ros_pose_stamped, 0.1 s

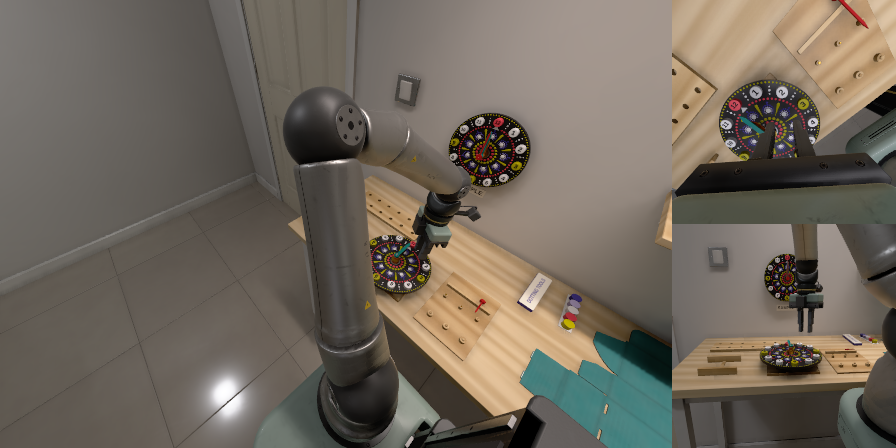R 159 -365 124, 0 9 -100, -79 61 6, 25. Base. Camera -6 97 672, 53 -46 -72, -66 -76 0
pose: {position: {x: 0.1594, y: -0.3649, z: 0.1241}, orientation: {x: -0.437, y: 0.898, z: 0.041, w: 0.020}}
gripper: {position: 0.0247}
base: {forward: 0.0000, left: 0.0000, turn_left: 0.000}

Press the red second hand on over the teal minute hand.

pose: {position: {x: 0.1416, y: -0.3737, z: 0.1271}, orientation: {x: -0.327, y: 0.943, z: 0.060, w: 0.020}}
